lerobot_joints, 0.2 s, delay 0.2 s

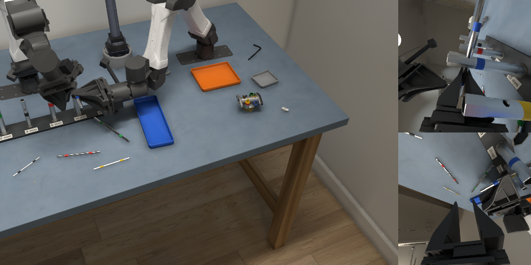R joints 9 -3 100 67 68 -51, 345 -221 154, 18 41 -89, -89 45 2, 31. L joints 53 35 125 -69 57 90, 260 -181 106, 7 -100 -1, 0 1 -100, 9. Camera 1308 -243 977, -65 28 -71, 36 93 4
{"right_j1.pos": 9.3, "right_j2.pos": -3.1, "right_j3.pos": 100.4, "right_j4.pos": 67.4, "right_j5.pos": 68.0, "right_j6.pos": -50.9, "right_grip.pos": 41, "left_j1.pos": 53.0, "left_j2.pos": 35.5, "left_j3.pos": 125.0, "left_j4.pos": -69.5, "left_j5.pos": 56.9, "left_j6.pos": 89.6, "left_grip.pos": 12}

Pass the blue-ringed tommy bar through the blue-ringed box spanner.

{"right_j1.pos": 9.3, "right_j2.pos": -3.1, "right_j3.pos": 100.4, "right_j4.pos": 67.4, "right_j5.pos": 68.0, "right_j6.pos": -50.9, "right_grip.pos": 41, "left_j1.pos": 53.0, "left_j2.pos": 35.3, "left_j3.pos": 125.1, "left_j4.pos": -69.5, "left_j5.pos": 57.1, "left_j6.pos": 89.6, "left_grip.pos": 36}
